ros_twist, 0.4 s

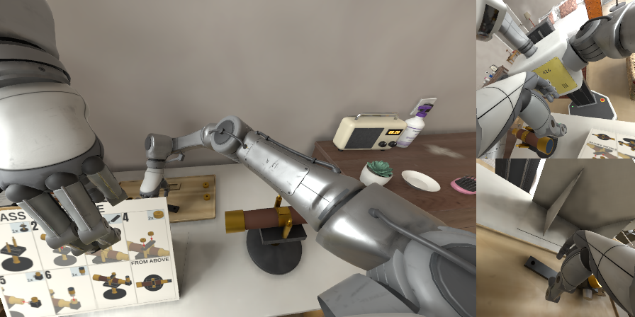R 599 115 48, 0 0 -100, -84 54 0, 27, tips 15 20 122, 17 81 123, 7 47 81, -11 44 71. L 305 99 403, 0 0 -100, 94 35 0, 59, tips 12 -14 134, 26 -89 135, 7 -89 135, -11 -44 72. Base. Head -21 39. Camera 136 -29 585, 72 -28 -63, -36 -93 0

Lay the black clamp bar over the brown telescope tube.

right_twist: {linear: {x: 0.000, y: -0.006, z: 0.000}, angular: {x: 0.00, y: 0.00, z: 0.00}}
right_gripper: {position: 0.027}
right_thumb: {thumb_x: 0.000, thumb_y: 0.000, thumb_z: 0.000}
right_index: {index_x: 0.000, index_y: 0.000, index_z: 0.000}
right_middle: {middle_x: 0.000, middle_y: 0.000, middle_z: 0.000}
right_ring: {ring_x: 0.000, ring_y: 0.000, ring_z: 0.000}
left_twist: {linear: {x: 0.001, y: -0.003, z: -0.002}, angular: {x: 0.00, y: 0.00, z: 0.00}}
left_gripper: {position: 0.059}
left_thumb: {thumb_x: 0.000, thumb_y: 0.000, thumb_z: 0.000}
left_index: {index_x: 0.000, index_y: 0.000, index_z: 0.000}
left_middle: {middle_x: 0.000, middle_y: 0.000, middle_z: 0.000}
left_ring: {ring_x: 0.000, ring_y: 0.000, ring_z: 0.000}
cmd_vel: {linear: {x: 0.000, y: 0.000}, angular: {z: 0.000}}
head: {pan: 0.00, tilt: 0.00}
